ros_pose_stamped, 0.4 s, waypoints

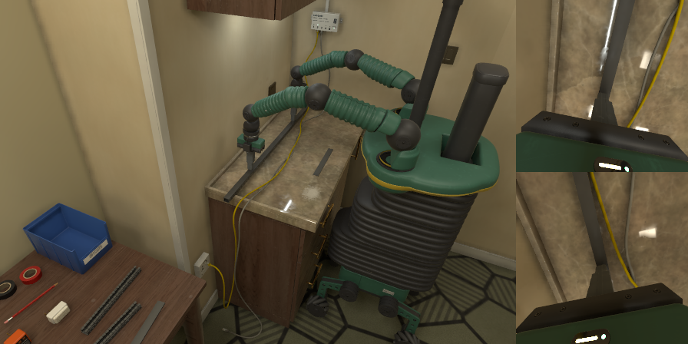R 640 -337 82, 1 2 -100, -100 0 -1, 0. L 641 195 93, 1 2 -100, -100 1 -1, 0. Base. Camera 77 1330 999, 34 -73 -60, -90 -43 1
right_pose: {position: {x: 0.6397, y: -0.3371, z: 0.0822}, orientation: {x: -0.707, y: 0.707, z: 0.003, w: 0.008}}
right_gripper: {position: 0.0000}
left_pose: {position: {x: 0.6412, y: 0.1951, z: 0.0929}, orientation: {x: -0.705, y: 0.709, z: 0.004, w: 0.008}}
left_gripper: {position: 0.0000}
base: {forward: 0.0000, left: 0.0000, turn_left: 0.000}

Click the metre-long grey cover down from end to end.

right_pose: {position: {x: 0.6378, y: -0.2395, z: 0.0933}, orientation: {x: -0.707, y: 0.706, z: -0.019, w: 0.029}}
left_pose: {position: {x: 0.6370, y: 0.1342, z: 0.1004}, orientation: {x: -0.705, y: 0.709, z: -0.017, w: 0.029}}
base: {forward: 0.0004, left: 0.0000, turn_left: 0.000}
